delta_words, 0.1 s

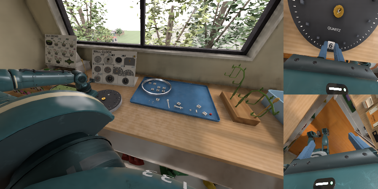R 447 86 -81, 0 100 0, 71 0 -71, 110. L -305 436 446, 4 100 8, 94 -1 -34, 21. Base. Head 45 38. Camera 490, 0 62 79, 100 0 0

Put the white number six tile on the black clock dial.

L right 1 down 5 tipnear 1 close 12 B500500500
